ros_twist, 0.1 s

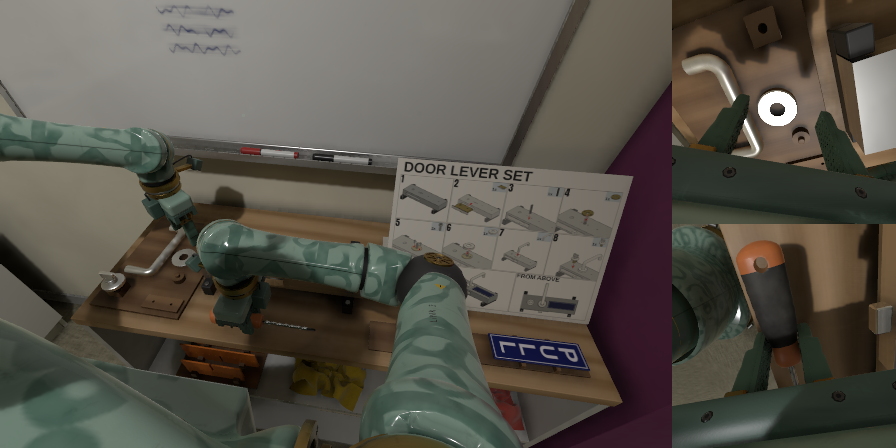R 378 -2 42, 1 3 -100, 100 -1 1, 27. L 542 203 83, 1 -1 -100, -53 -85 0, 66. Base. Camera 105 -202 584, 72 10 -69, 15 -99 1

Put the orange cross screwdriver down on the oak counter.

right_twist: {linear: {x: 0.000, y: 0.000, z: 0.000}, angular: {x: 0.00, y: 0.00, z: 0.00}}
right_gripper: {position: 0.000}
left_twist: {linear: {x: -0.043, y: 0.033, z: 0.006}, angular: {x: -0.01, y: -0.01, z: -0.59}}
left_gripper: {position: 0.066}
cmd_vel: {linear: {x: 0.000, y: 0.000}, angular: {z: 0.00}}
